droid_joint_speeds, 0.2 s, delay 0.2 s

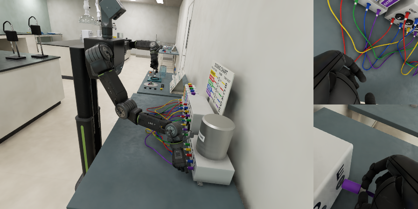R joints 27 7 29 66 -22 -64 75, 567 -462 36, 40 19 -90, -2 -98 -21, 0, tips 16 31 90, 19 44 91, 6 38 52, -8 36 47, -18 35 43. L joints 84 98 -80 129 125 -71 87, 325 246 367, -26 -91 -32, -43 -18 88, 11, tips 14 -23 91, 14 -56 92, 6 -37 62, -9 -33 55, -18 -33 50. Torso joints 872. Base. Camera 408 -1060 628, -2 91 -41, 99 6 9

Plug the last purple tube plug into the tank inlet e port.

[0.07, 0.02, -0.01, -0.11, -0.02, 0.03, 0.03, 1.00, 0.001, 0.006, -0.004, 0.002, -0.010, -0.011, 0.000, 0.000, 0.000, 0.000, 0.000, 0.000, 0.000, 0.000, 0.000, 0.00, -0.01, 0.00, 0.01, 0.00, 0.00, 0.01, 0.85, 0.000, 0.000, 0.000, 0.000, 0.000, 0.000, 0.000, 0.000, 0.000, 0.000, 0.000, 0.000, 0.000, 0.000, 0.000, 0.000, 0.000, 0.000, 0.00]
